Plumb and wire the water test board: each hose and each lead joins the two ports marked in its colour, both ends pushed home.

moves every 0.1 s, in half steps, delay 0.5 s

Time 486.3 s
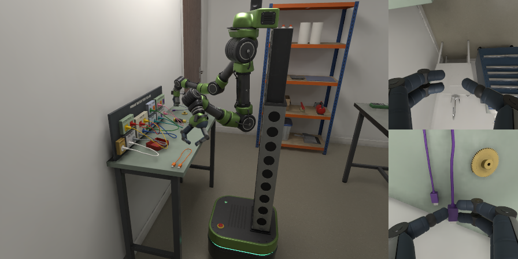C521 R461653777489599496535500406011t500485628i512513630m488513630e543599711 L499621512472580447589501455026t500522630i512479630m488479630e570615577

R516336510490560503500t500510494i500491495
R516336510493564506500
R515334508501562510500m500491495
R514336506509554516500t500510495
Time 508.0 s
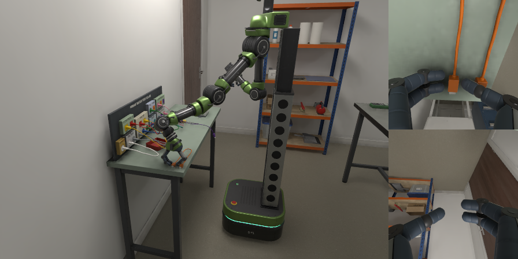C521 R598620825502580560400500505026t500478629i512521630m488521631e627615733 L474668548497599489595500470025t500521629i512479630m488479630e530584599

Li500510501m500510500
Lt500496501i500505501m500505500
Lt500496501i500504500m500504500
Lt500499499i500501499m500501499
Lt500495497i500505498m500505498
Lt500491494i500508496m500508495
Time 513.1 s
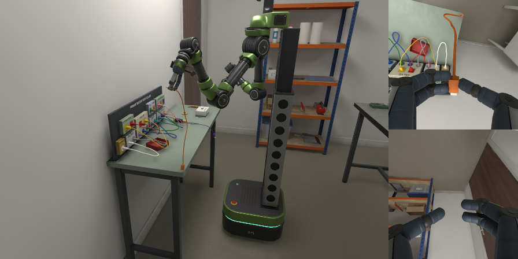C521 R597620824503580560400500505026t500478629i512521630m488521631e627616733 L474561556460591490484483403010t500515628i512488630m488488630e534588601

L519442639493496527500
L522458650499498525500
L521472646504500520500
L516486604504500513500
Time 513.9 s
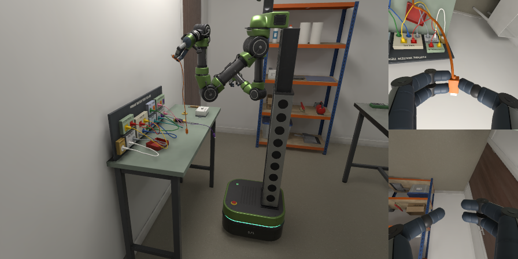C521 R597620825503580560400500505026t500478629i512521630m488521631e627616733 L477533596433569472500462407010t500515628i512488630m488488630e523586631

hold
Lt500495498
hold
hold
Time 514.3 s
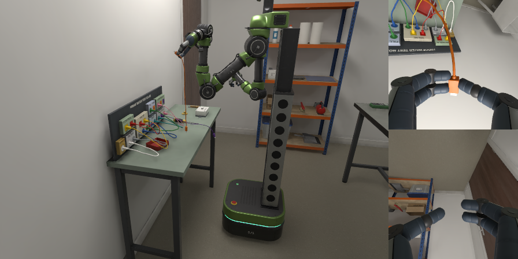C521 R598621825502580560400500505026t500478629i512521630m488521631e627616733 L479531606430566473501464407010t500515628i512488630m488488630e523586637

hold
hold
L507496552503504503500
L515494606506506507500
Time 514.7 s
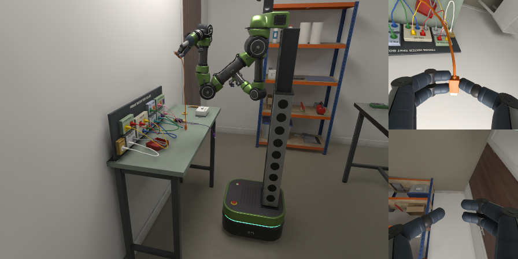C521 R598620825503580560400500505026t500478629i512521630m488521631e627616733 L478531605430567473501464407011t500516629i512488630m488488630e523586637

L520494649508510506500
L522498658507512504500
L523510654506514500500
L523526639505514494500t500494497
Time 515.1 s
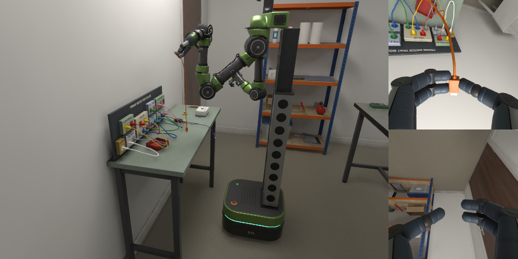C521 R598620825503580560400500505026t500478629i512521630m488521631e627616733 L478531605430567473501464407011t500516629i512488630m488488630e523586637

L519546618501514489500m500505498
L513558598499514484500
L501568587496514480500
L492572586496514478500t500495498
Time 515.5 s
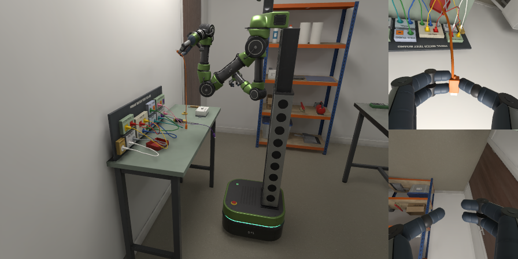C521 R597620825503580560400500505026t500478629i512521630m488521631e627616733 L480531627427565479498467406011t500516629i512488630m488488630e525586654

L484586580493516477500
L479600569494518475500t500494498
L472622546498518471500t500493496i500509494m500506496
L465638523500516466500t500492496i500510494m500507496
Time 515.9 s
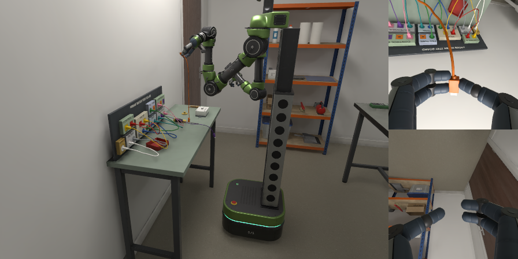C521 R598621825503580560400500505026t500478629i512521630m488521631e627616733 L484539651430570486487469406010t500516628i512488630m488488630e538591669

L457652509504512463500t500491495i500510493
L449656505507508460500
L443656507511506459500
L440652510515502460500
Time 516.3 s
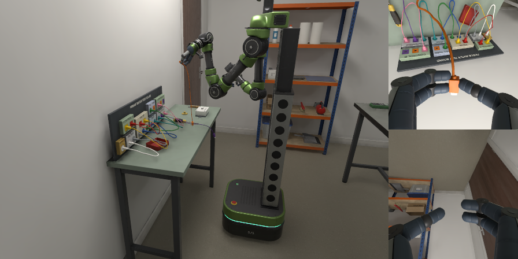C521 R598621825502580560400500505026t500478629i512521630m488521631e627616733 L480555665439579489474468409011t500516629i512488630m488488630e546597667

L437642513518500461500
L433628514518496463500
L427612514520496469500
L421598513520494475500
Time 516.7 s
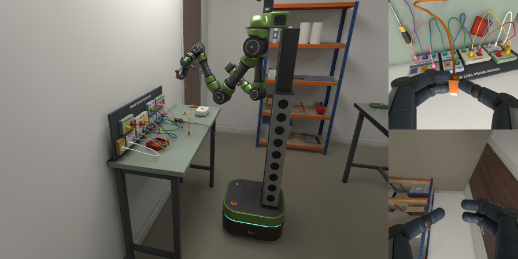C521 R598621825502580560400500505026t500478629i512521630m488521631e627616733 L474578667455589494463475411010t500515628i512488630m488488630e549602660

L428588509518492478500
L437576506515490481500
L452560506511490482500
L458542506506492486500
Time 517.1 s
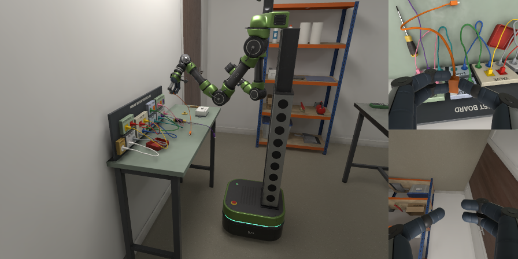C521 R598621825502580560400500505026t500478629i512521630m488521631e627616733 L464603670478598502458493409010t500515628i512488630m488488630e546602655

L457528511
L455520511
L461514510
L471508507
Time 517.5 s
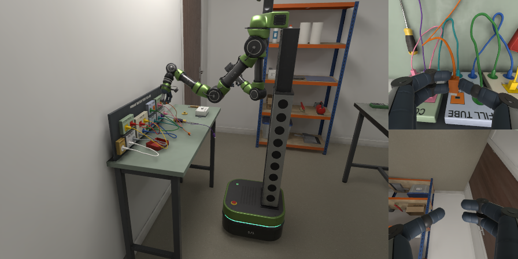C521 R597621825502580560400500505026t500478629i512521630m488521631e627615733 L451620672493599512463508408010t500515628i512488630m488488630e537596654

L482504503t500494498i500509494
Lt500496499i500508494m500505497
Li500508495
hold
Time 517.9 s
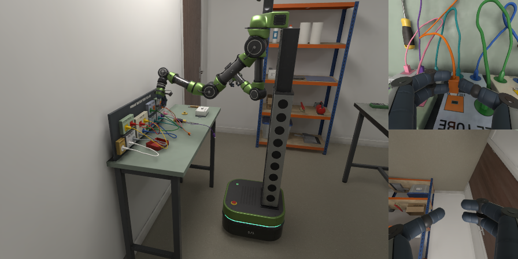C521 R598621825502580560400500505026t500478629i512521630m488521631e627615733 L444627674499599514467513407010t500515628i512488630m488488630e530590655

hold
hold
hold
L501498498
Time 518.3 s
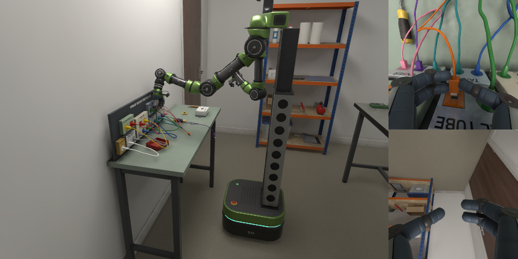C521 R598621825502580560400500505026t500478629i512521630m488521631e627615733 L439629675499599514467513407011t500516629i512488630m488488630e527586656

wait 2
L501498498498500501500
L499498498494498502500
L498496499493498504500
L496496501491498505500
L496498501
L494498502
L492498500
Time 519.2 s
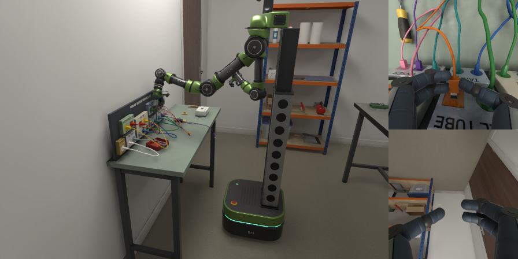C521 R598621825502580560400500505026t500478629i512521630m488521631e627615733 L439628675499599514467512407011t500516629i512488630m488488630e527586657

L490498501
L490498501
L489498503t500493496i500508494
L488498502t500492496i500509494m500506497
